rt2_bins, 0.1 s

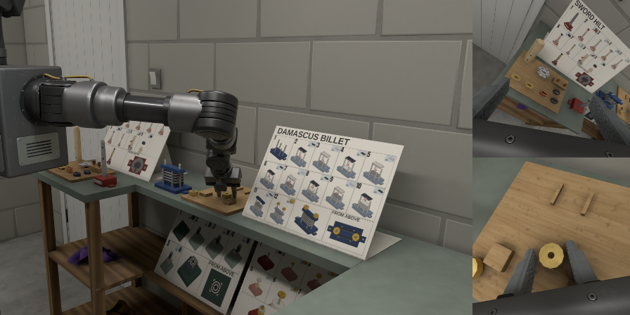R 565 -404 850, 58 25 -78, 40 -91 0, 42. L 351 426 1176, 73 -23 -64, 2 -93 36, 110. Base. Camera -618 -1226 1306, 81 54 -23, 56 -83 1

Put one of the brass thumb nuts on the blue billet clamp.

0 128 128 128 128 128 128 251 128 128 128 128 128 128 0 128 128 128
